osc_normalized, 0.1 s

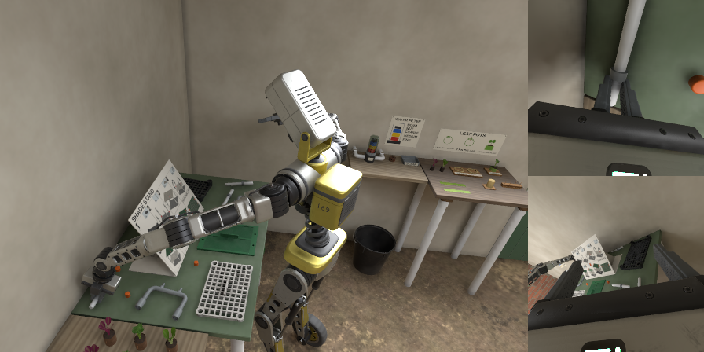R 559 -435 317, 51 85 -11, 73 -50 -48, 110. L 474 644 19, 27 20 -94, -82 -45 -34, 14. Base. Camera -401 961 1073, 47 -70 -55, -81 -59 6

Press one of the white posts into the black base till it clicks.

[0.000, 0.000, 0.000, 0.000, 0.000, 0.000, -1.00, 0.000, 0.000, 0.000, 0.000, 0.000, 0.000, 0.99, 0.000, 0.000, 0.000]
